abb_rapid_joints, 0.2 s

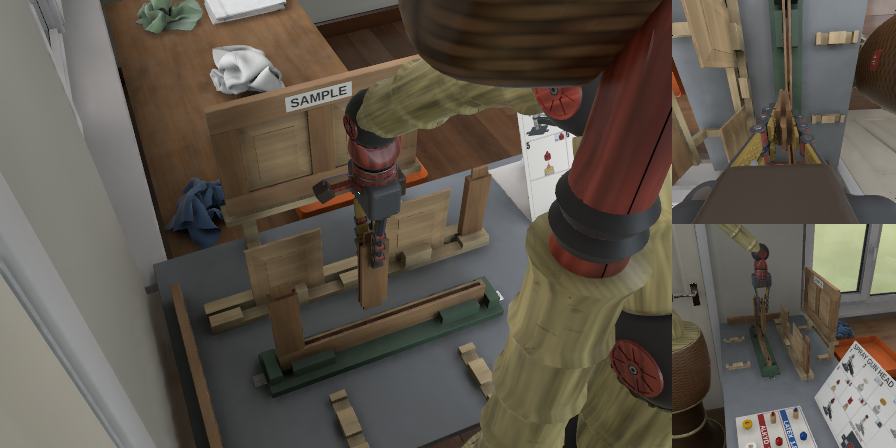R joints -12 -1 29 105 0 47 98, 493 102 1043, 0 0 -100, -100 -7 0, 18. Torso joints 243. Camera -162 338 1841, 67 -18 -72, -29 -95 -4
MoveAbsJ [-12.2,-0.8,29.1,104.8,0.4,46.6,98.2], vmax, fine, tool0;
g_MoveTo 18.1;
Set_torso [243.2];

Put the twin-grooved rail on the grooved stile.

MoveAbsJ [-11.0,-2.2,29.7,106.7,-0.2,45.9,97.3], vmax, fine, tool0;
g_MoveTo 1.3;
